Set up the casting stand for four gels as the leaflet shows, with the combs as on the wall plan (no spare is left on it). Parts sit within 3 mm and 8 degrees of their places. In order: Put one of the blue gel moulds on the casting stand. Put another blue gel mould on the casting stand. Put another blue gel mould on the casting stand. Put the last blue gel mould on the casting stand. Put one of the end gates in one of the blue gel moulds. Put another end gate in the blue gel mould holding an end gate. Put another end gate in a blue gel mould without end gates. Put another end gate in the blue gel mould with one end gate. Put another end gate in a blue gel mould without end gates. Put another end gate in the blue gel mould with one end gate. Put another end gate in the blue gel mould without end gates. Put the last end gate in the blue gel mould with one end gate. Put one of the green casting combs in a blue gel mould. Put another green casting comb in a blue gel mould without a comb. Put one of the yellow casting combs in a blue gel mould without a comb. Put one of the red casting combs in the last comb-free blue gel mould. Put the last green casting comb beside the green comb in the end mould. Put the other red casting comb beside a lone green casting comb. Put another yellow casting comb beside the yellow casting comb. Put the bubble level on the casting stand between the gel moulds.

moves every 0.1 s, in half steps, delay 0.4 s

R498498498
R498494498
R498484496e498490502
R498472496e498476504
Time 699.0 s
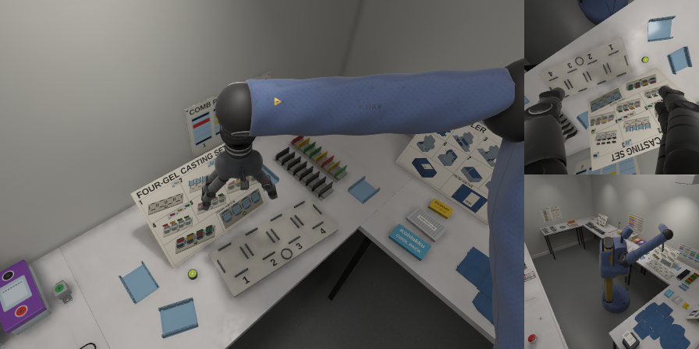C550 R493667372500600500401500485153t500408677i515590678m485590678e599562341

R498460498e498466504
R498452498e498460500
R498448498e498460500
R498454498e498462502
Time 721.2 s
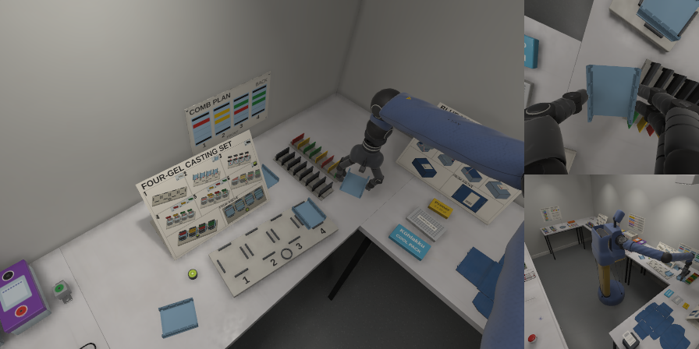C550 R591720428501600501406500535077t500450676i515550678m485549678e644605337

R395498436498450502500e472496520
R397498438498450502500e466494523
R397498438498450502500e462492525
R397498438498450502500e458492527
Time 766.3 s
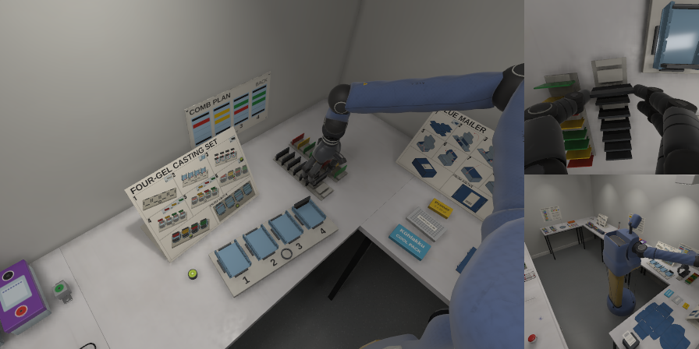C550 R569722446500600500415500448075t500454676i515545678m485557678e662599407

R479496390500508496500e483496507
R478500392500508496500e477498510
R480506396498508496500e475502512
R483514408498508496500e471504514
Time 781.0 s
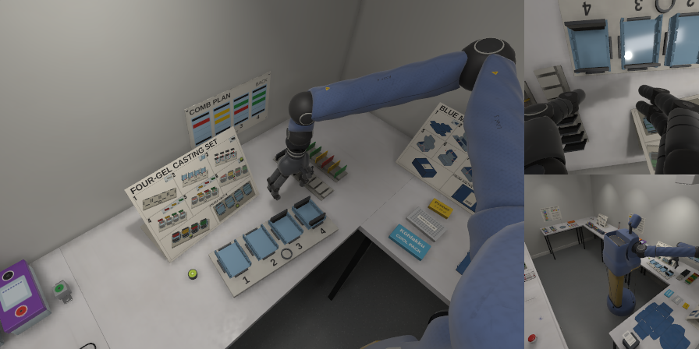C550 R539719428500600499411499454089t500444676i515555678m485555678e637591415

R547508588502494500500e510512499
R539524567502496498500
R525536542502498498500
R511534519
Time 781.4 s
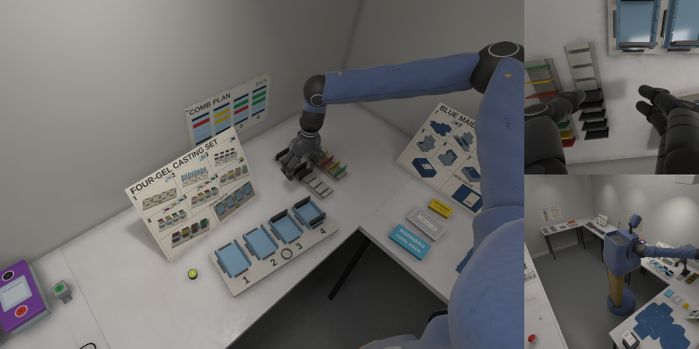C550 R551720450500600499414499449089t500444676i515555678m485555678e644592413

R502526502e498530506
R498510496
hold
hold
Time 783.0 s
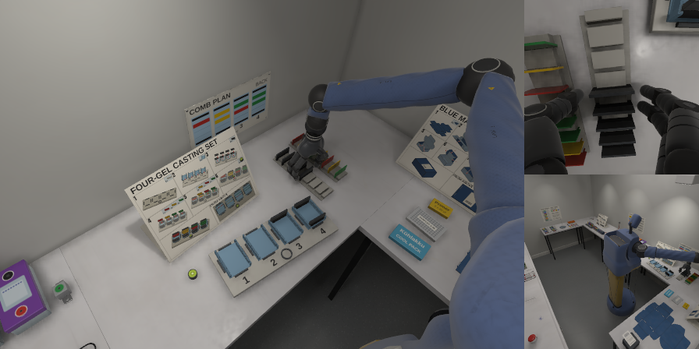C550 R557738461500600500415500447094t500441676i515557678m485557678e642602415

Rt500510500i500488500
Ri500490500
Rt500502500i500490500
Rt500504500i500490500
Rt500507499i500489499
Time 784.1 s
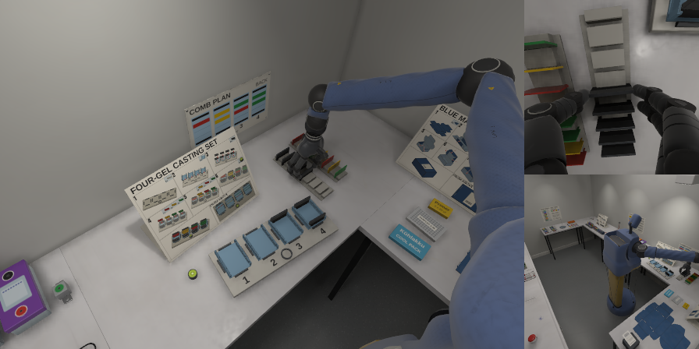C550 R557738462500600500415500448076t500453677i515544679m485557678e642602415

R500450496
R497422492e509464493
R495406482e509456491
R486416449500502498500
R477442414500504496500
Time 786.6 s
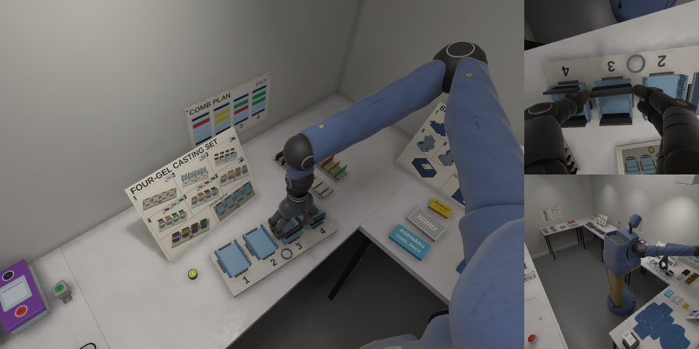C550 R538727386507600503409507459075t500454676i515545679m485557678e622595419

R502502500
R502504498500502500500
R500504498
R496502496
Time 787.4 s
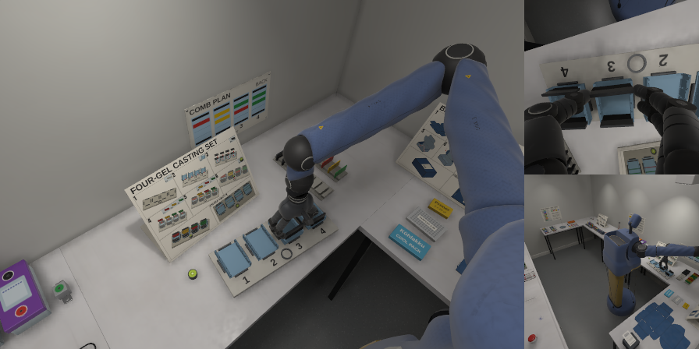C550 R538728387507600502409507460075t500454676i515545679m485557678e622596419

R504506500495500510500
R504508498495500508500
R504508498496500504500
R500508498
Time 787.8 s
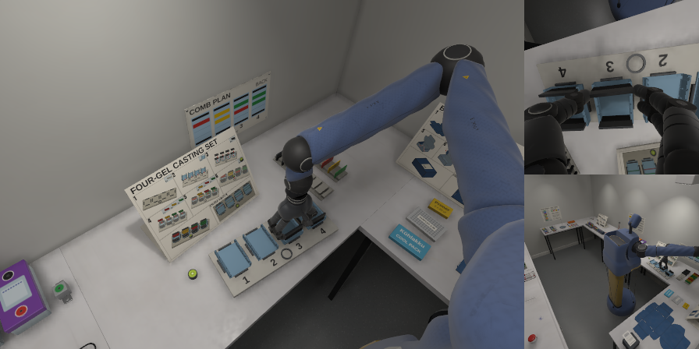C550 R538729387505600501409505460075t500454676i515545679m485557678e625598419

R498508498500500502500
R500508498
R502508498
R500504498
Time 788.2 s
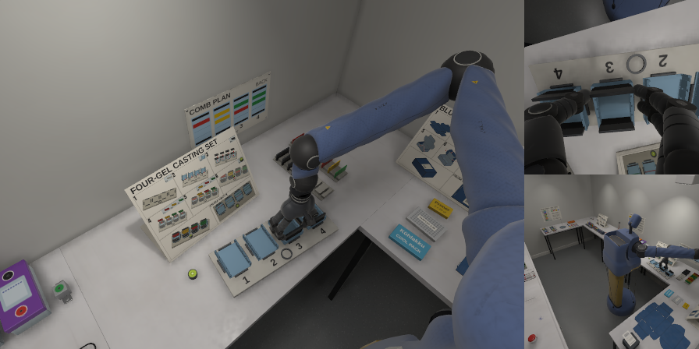C550 R538732387501600498409500460075t500454676i515545679m485557678e630601418

hold
hold
R498498496t500500501i500494499
Rt500500501i500497500
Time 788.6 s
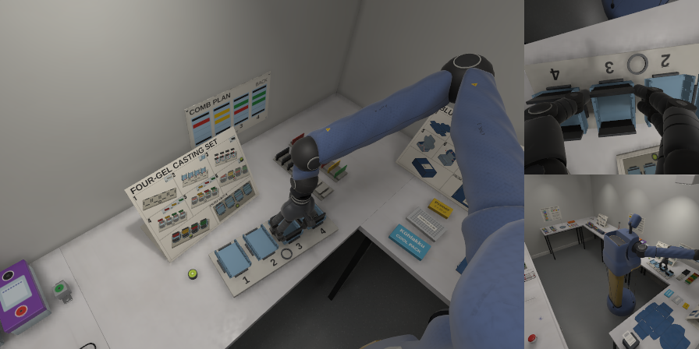C550 R539734387500600498408499460075t500454676i515545679m485557678e631602418

Rt500501500i500501500
Rt500500499i500502500m500502500
R500498498t500498499i500503500m500504500
Rt500496500i500504500m500505500
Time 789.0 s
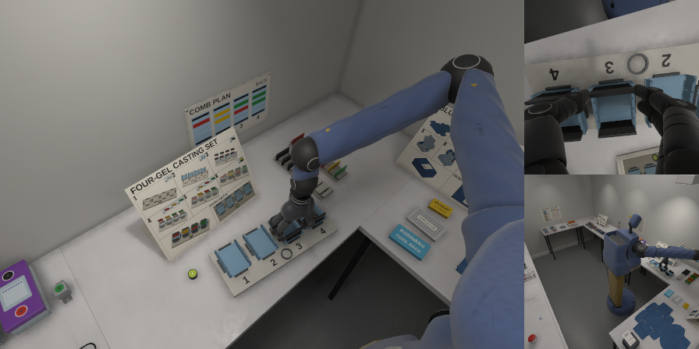C550 R538734387500600498409499460077t500452677i515545679m485557678e630602418

Rt500492500i500508500
Rt500494500m500501500
Rm500497500
R500482498m500495500
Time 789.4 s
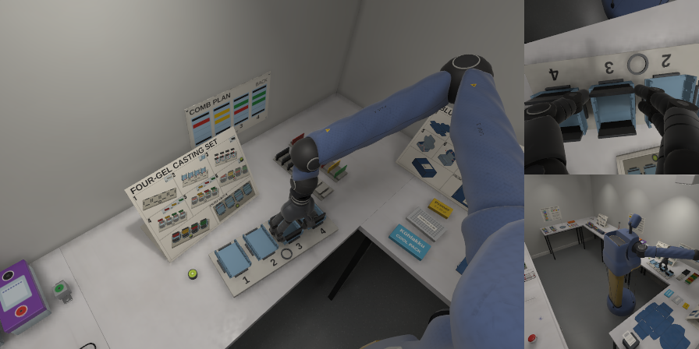C550 R538734387500600498409499460082t500450676i515548679m485561678e631602418

R500462498m500493500e512476495
R501444512e521464492
R503430532e531462486
R509444561500496498500e541476487
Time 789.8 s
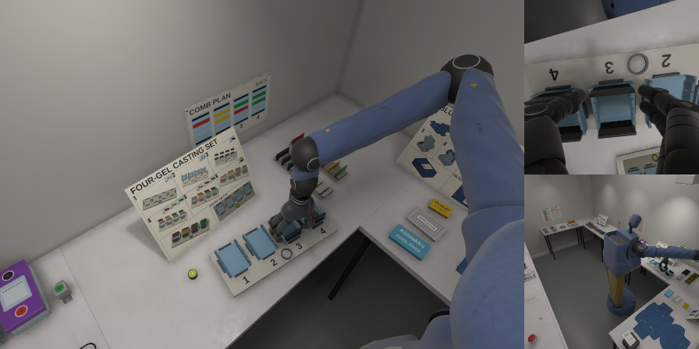C550 R538733387500600498409499460090t500444676i515555679m485560678e631602418

R515470589500494498500e543488487
R516488606502494500500e535496489
R515496610502496500500e529502492
R516498608502496500500e518504495
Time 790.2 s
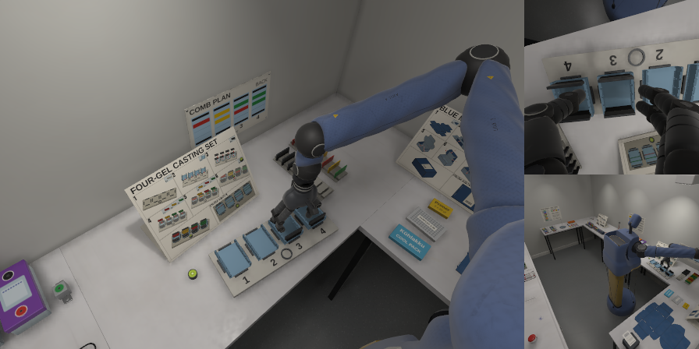C550 R540720398500600498409499458088t500444676i515555679m485555678e637594415

R516498606504494500500e512504497
R518496606504494500500e504504498
R518496606502494498500e496504502
R518498606502494498500e492504503
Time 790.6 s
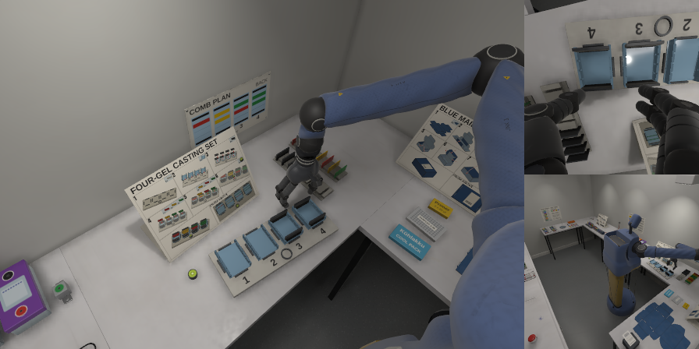C550 R543719419500600498411499455088t500444676i515555679m485555678e643593414

R516500606504494500500e486504505
R514502601504496500500e481506507
R515506595504496500500e477510508
R512520575504496500500e473516510
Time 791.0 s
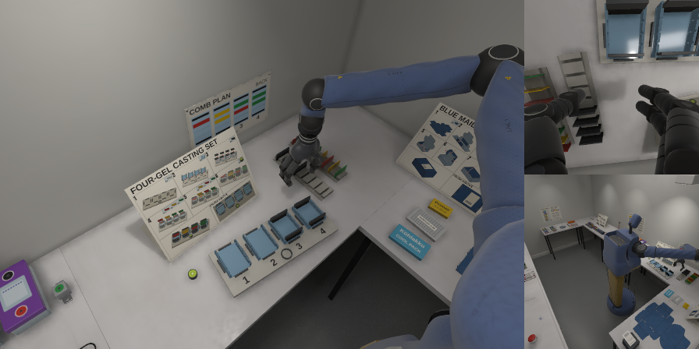C550 R548719444500600498413499450088t500444676i515555679m485555678e643593414

R508534549
R502536522
R500530504
R498516496
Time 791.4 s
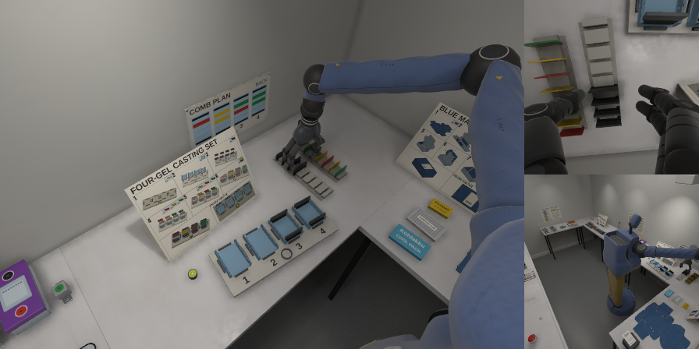C550 R551722465500600499415499447088t500444676i515555679m485555678e638594415

hold
hold
R498508496t500498500i500502499m500502500
R498522496t500497500i500503499m500503500
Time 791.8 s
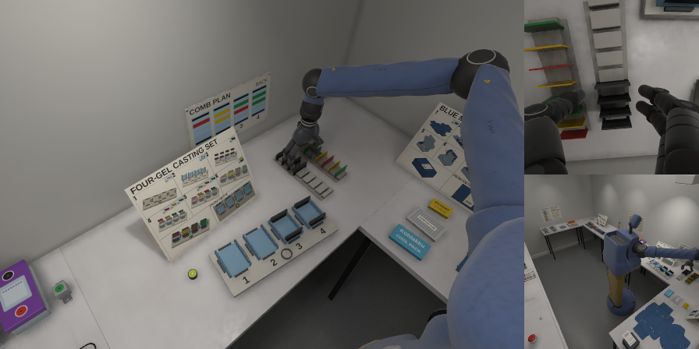C550 R551729468500600500415500447088t500444676i515555679m485555678e636598416

R498530496
R498528498
R500522496
R500514496
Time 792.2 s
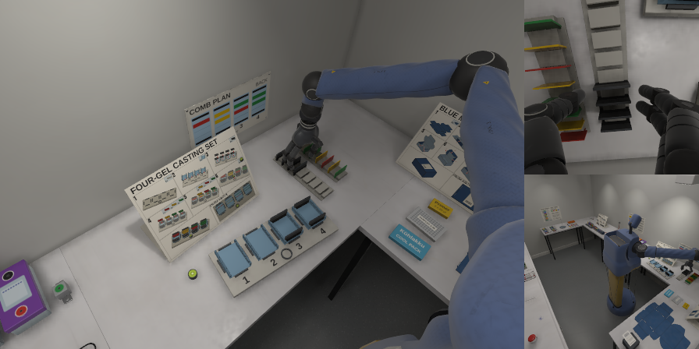C550 R551732468500600500415500447091t500443676i515556678m485556678e636600416

R500506496
hold
hold
hold
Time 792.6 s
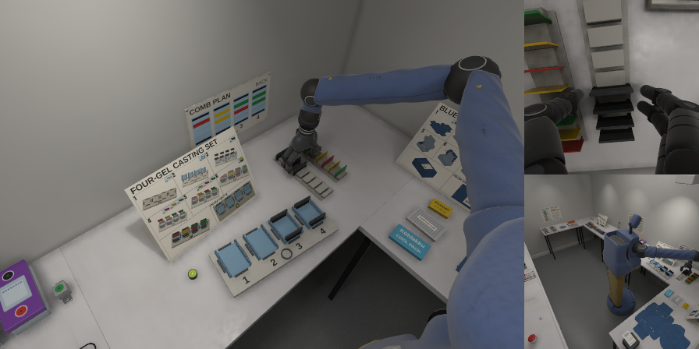C550 R551737468500600500415500447093t500442676i515558678m485557678e635603417

hold
Rt500512500i500488500
hold
Rt500510500i500489500
Ri500490500
R498496498t500502500i500491500
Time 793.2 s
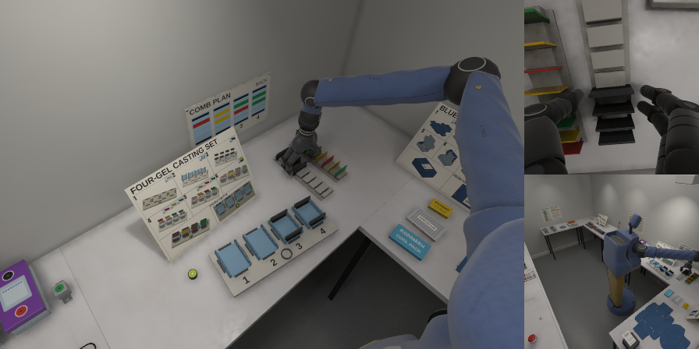C550 R551738468500600500415500447090t500444676i515555678m485557678e635603417

Rt500504500i500491500
Rt500507500i500490500
Rt500509500i500489500
Rt500511499i500488499
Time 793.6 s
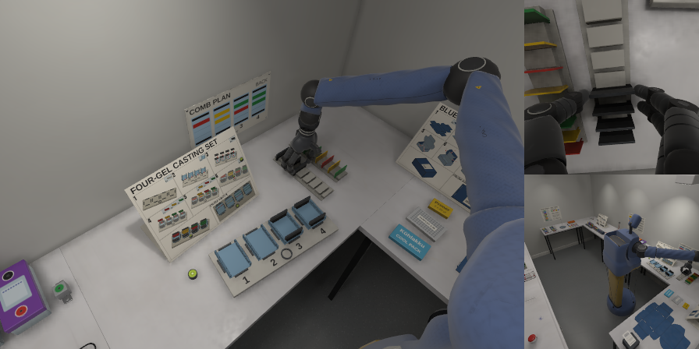C550 R551738468500600500415500447077t500452677i515545678m485557678e635603417

Rt500512499i500487498
hold
hold
R500476498e496488500
R500450496
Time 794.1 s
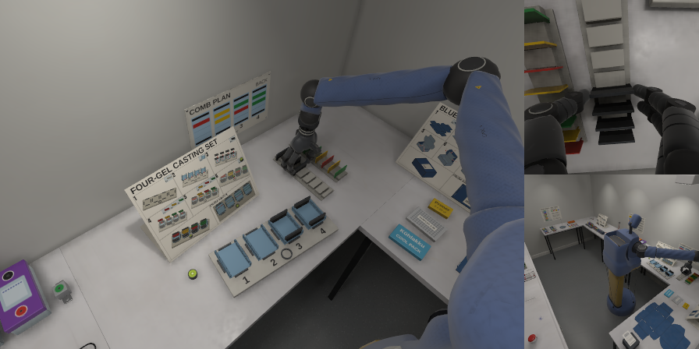C550 R551738468500600500415500447075t500454677i515545679m485557678e635603417

R495420492
R489404481500500498500
R472416454500502498500e494462496
R452444424500504498500e480472500
R441470407500504496500e469488506
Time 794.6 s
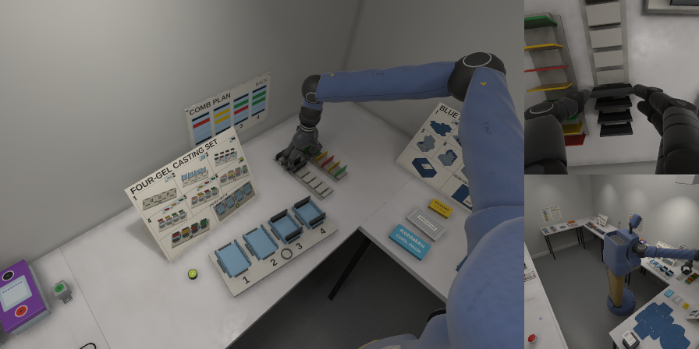C550 R551725467500600501415500447075t500454677i515545679m485557678e637598416

R438488401500504496500e461498509
R438498399500506498500e459500509
R440498399500506498500e457498509
R440496399500504498500e449500510
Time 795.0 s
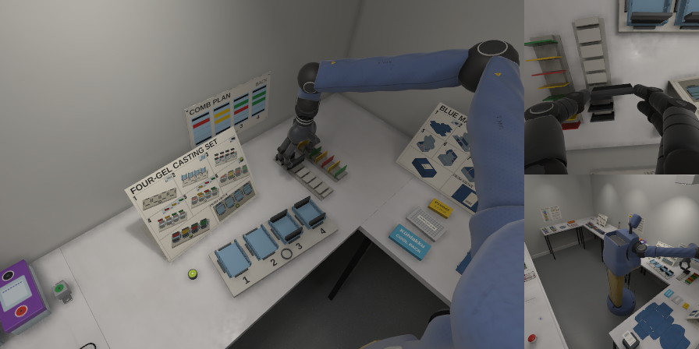C550 R542715453501600501414502449075t500454677i515545679m485557678e635591415

R440496397498504498500e443500510
R440498399498504498500e437502509
R438498401500504498500e431504509
R438496399500506498500e425502506
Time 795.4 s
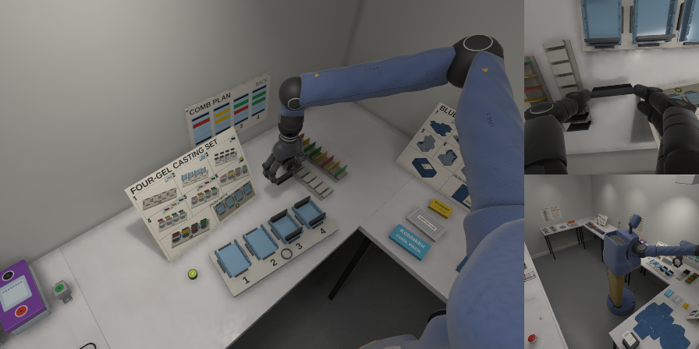C550 R528715431503600503412504453075t500454677i515545679m485557678e625589417

R440498399e425504504
R441502403498504498500e412484497
R447510412500504498500e410474493
R463528437500502500500e432500495
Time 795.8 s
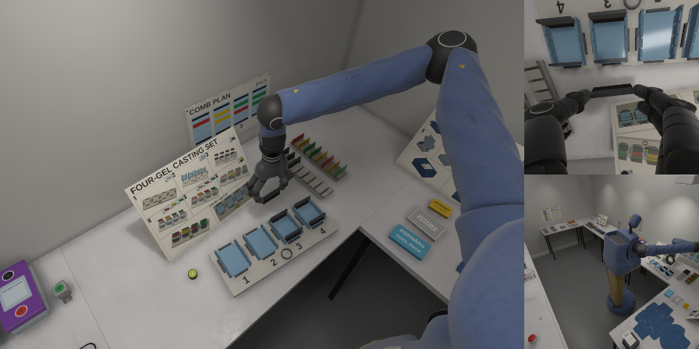C550 R515715409505600503410506456075t500454677i515545679m485557678e609589419

R481542464
R495542486
R500528496
R500512498
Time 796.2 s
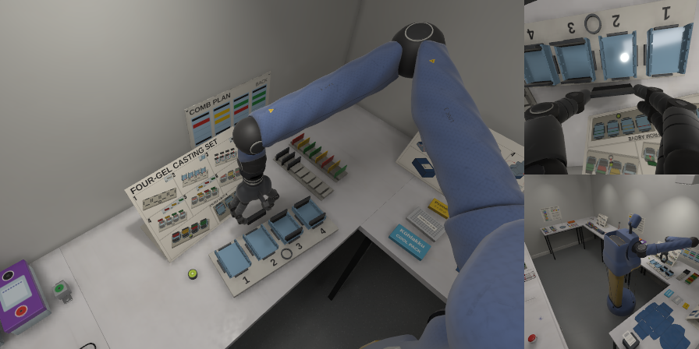C550 R503719391507600504409508459075t500454677i515545679m485557678e589585418

hold
hold
R498498498
hold
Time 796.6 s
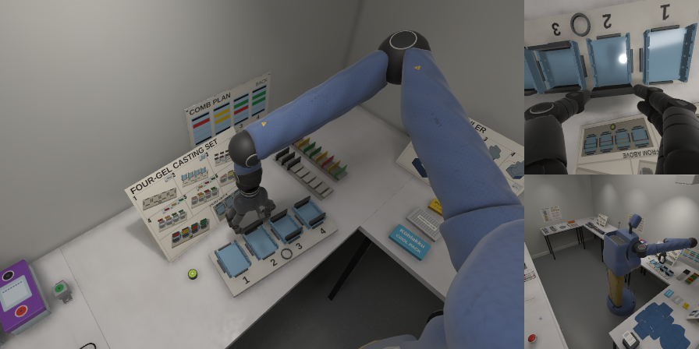C550 R503726389507600503409507459075t500454677i515545679m485557678e587591418

hold
hold
R500498498
hold
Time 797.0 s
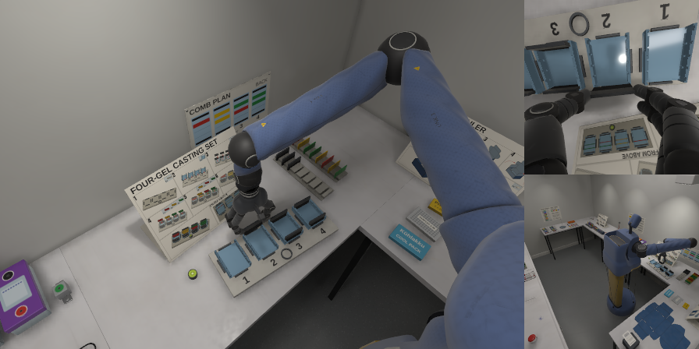C550 R503726389506600503409507459075t500454677i515545679m485557678e587591418

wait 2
R500498496
R502500496502502500500
R502504496
R502504496
R500502496502500500500
R496502496
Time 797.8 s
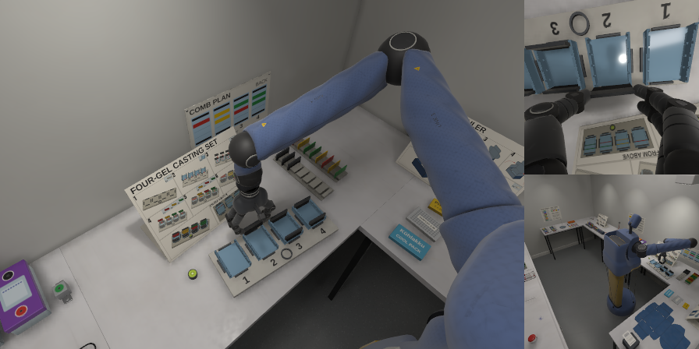C550 R503727389506600503409507459075t500454677i515545679m485557678e587591418

R496502494500500500500
R498502496498500502500
R502504498498500504500
R504506500495500508500
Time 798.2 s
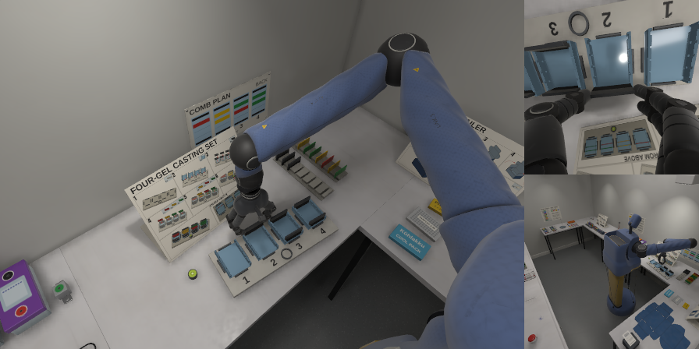C550 R503728389506600504409507459075t500454677i515545679m485557678e587592419

R504508500495500508500
R504508500496500506500
R502508498498500504500
R500508498e510506503
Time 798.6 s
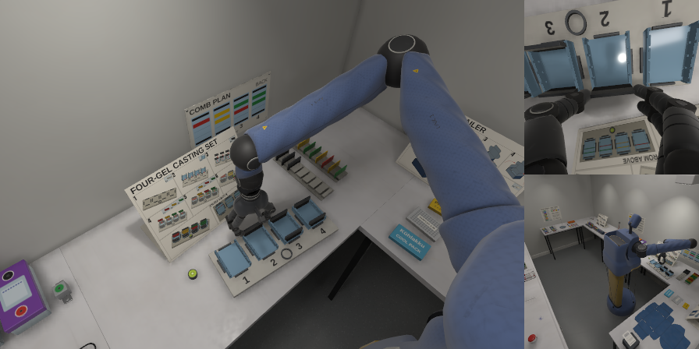C550 R503729389504600502409505459075t500454677i515545679m485557678e591594419

R500508498e500502500
R498508498e504508502
R500506498e504512502
Re506506502
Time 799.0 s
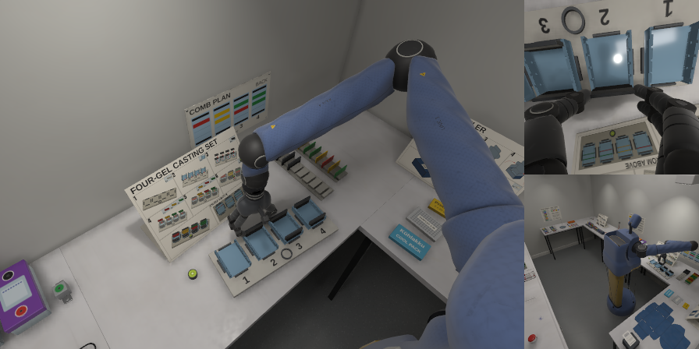C550 R504732390500600500409500459075t500454677i515545679m485557678e594596420

hold
R500498496
hold
hold
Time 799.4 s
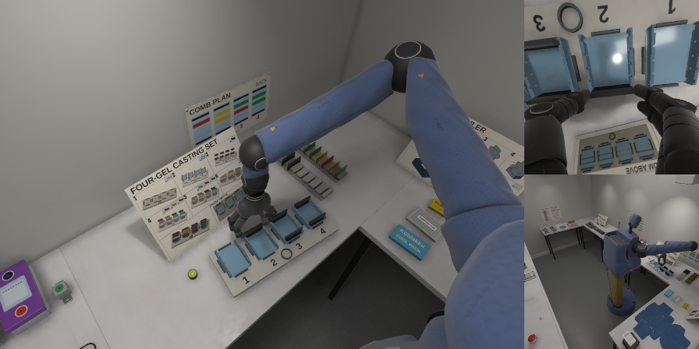C550 R504734390500600500409500459075t500454677i515545679m485557678e594597420

hold
hold
R498498496
hold
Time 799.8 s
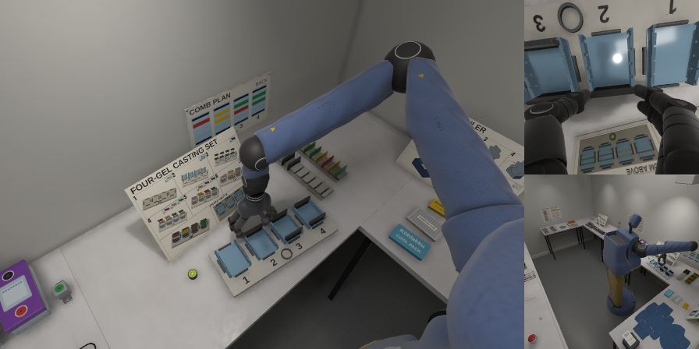C550 R504734390500600500409500459075t500454677i515545679m485557678e594597420

hold
Rt500500499i500494499
Ri500497500
R500498498t500501500i500501500
Rt500500501i500502500m500502500
Rt500498500i500503500m500504500
Rt500497500i500504500m500505500
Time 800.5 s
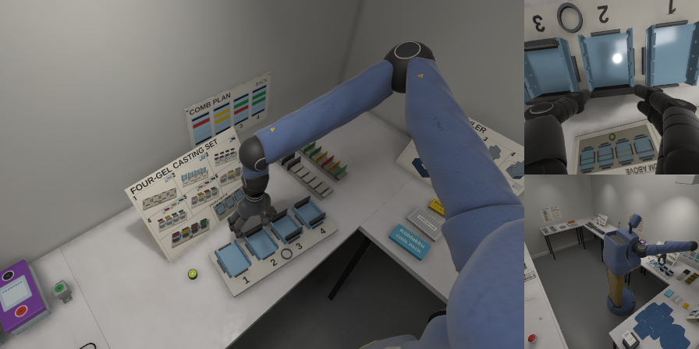C550 R504734389500600500409500459077t500452677i515545679m485557678e594597420

Rt500492500i500508500m500505500
Rt500493500m500501500
Rm500497500
R500482498i500501499m500495500
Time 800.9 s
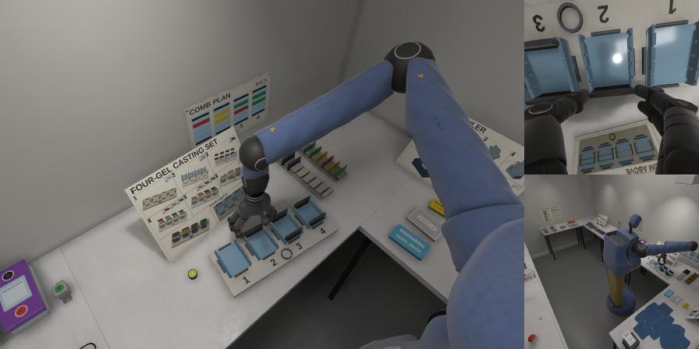C550 R504734389500600500409500459082t500450677i515548679m485561678e594597420

R500462498m500494500
R505444510m500495500
R514432531m500496500e544458495
R530446558500498500500e559466495
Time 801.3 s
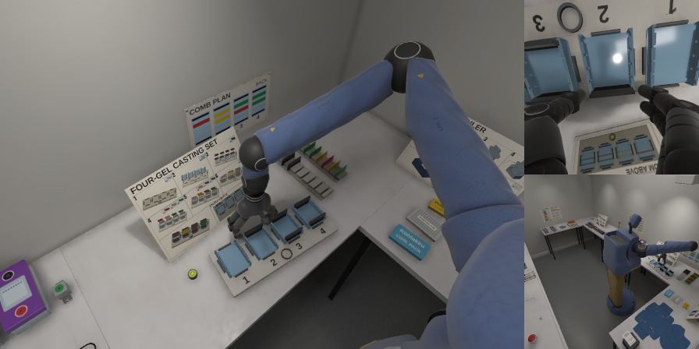C550 R504733389500600500409500459091t500444677i515555679m485561678e594596420

R542472584500496500500e567484495
R547490594500494498500e562496497
R546496598500494498500e558504499
R546498598e554502496
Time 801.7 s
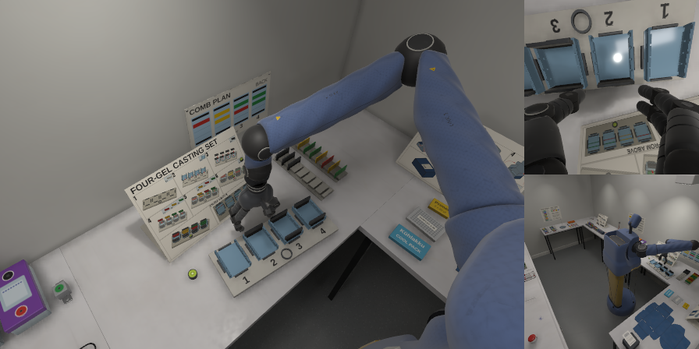C550 R507720397500600500409500459089t500444677i515554678m485555678e603589419

R547498596502496500500e546504496
R547496596502494500500e542504495
R549496596502496500500e532506497
R549498596502496498500e530504496
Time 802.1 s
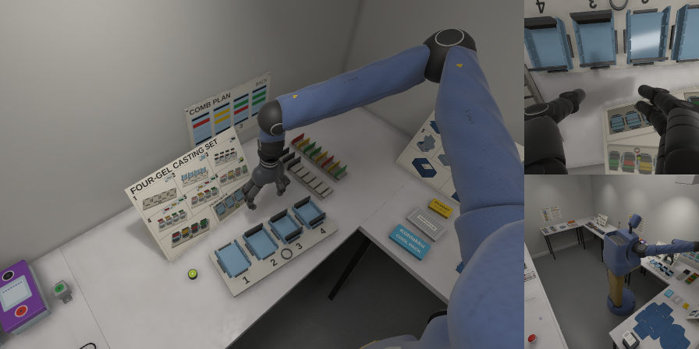C550 R517719416500600499411499455089t500444677i515554678m485555678e616588418

R549498596502496498500e522506498
R547496596502496500500e514508499
R547496596502496500500e514516501
R545500592502496498500e512538505
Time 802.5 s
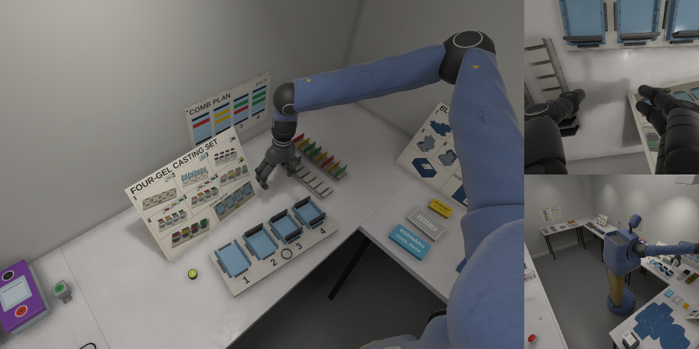C550 R528719439500600499412499452088t500444677i515554678m485555678e625588417

R543508588504496498500e508536505
R535522567504496500500e494526506
R521532542
R509534519
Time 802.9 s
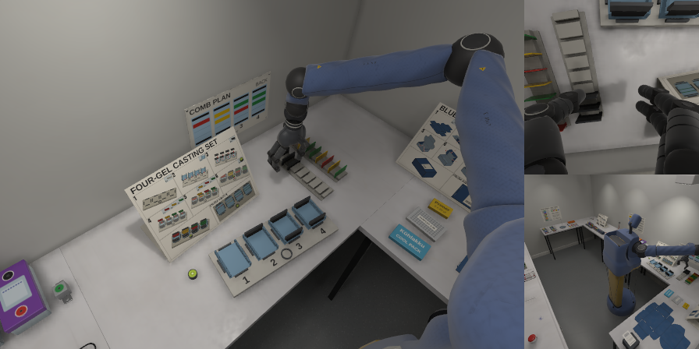C550 R538719461500600499414499449088t500444677i515554678m485555678e629592417

R502528504
R500516498
hold
hold
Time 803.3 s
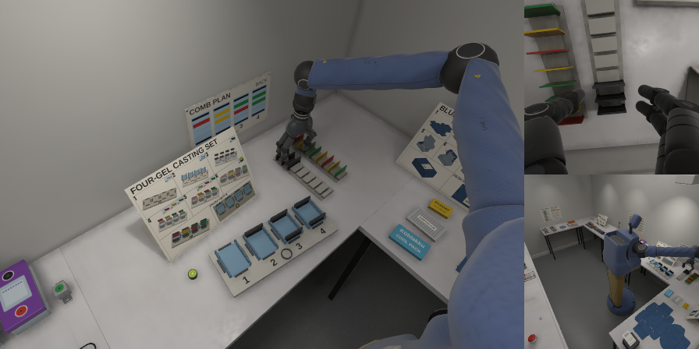C550 R545725475500600499415499447088t500444677i515554678m485555678e628596418

hold
hold
hold
R498496498
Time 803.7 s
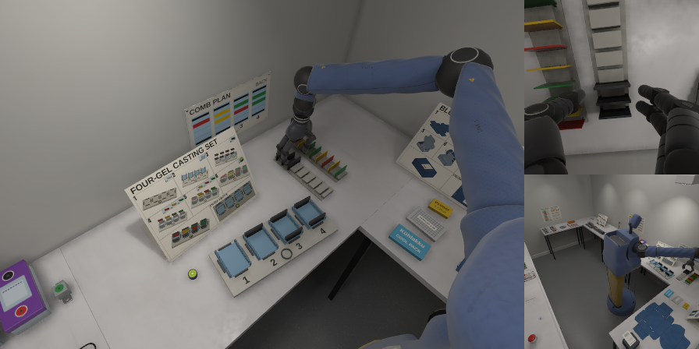C550 R545729475500600500415500447088t500444677i515554678m485555678e628598418

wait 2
R500508496t500498500i500503500m500502500
R500520496t500497500m500503500
R500528496i500503500
R498528496
R498522496
